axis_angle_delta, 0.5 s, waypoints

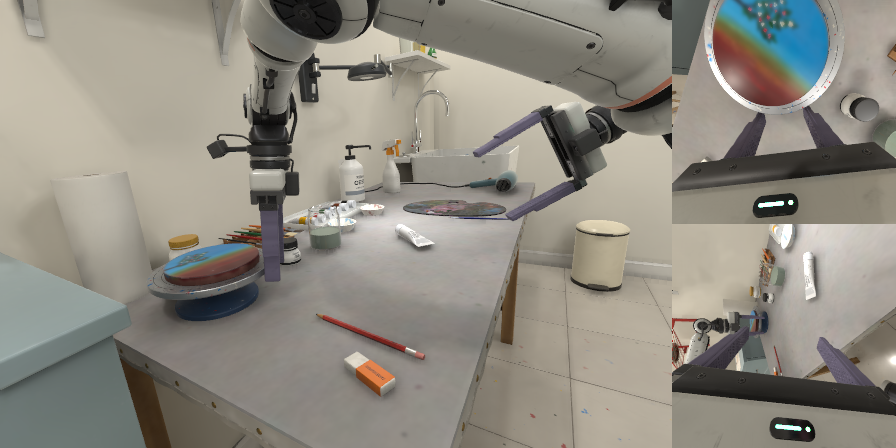R 418 158 149, 23 85 -47, -12 -45 -88, 128. L 430 582 55, 1 9 -100, 99 -14 0, 70. Camera -113 575 261, 95 -18 -26, -21 -97 -8

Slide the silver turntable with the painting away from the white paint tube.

right position: 0.0 0.0 0.0
left position: -0.5 -3.8 5.4; rotation: 0.21 -0.90 -0.38 0.3; gripper: 10.6
